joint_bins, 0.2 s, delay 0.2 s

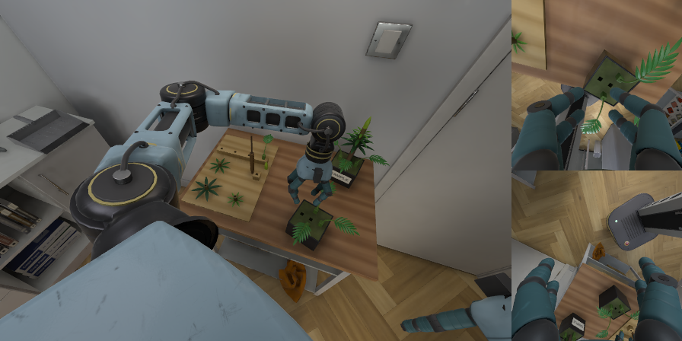R joints 96 52 -87 133 98 -93 -69, 339 -137 249, 0 0 -100, -87 50 0, 112, tips 19 -66 131, 19 66 131, -19 66 131, -19 -66 131. L joints 77 57 -83 112 -87 89 9, 408 193 169, -15 -11 -98, 70 -72 -3, 35, tips 18 25 131, 19 -26 131, -19 -26 131, -19 26 131. Torso joints 689. Base. Head 49 50. Camera 104 58 635, 43 49 -76, 75 -66 0

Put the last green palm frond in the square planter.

128 128 128 128 128 128 128 255 128 128 128 128 128 128 128 128 128 128 128 128 129 137 127 118 121 122 183 81 128 128 128 128 128 128 128 128 128 128 128 128 128 128 128 128 128 128
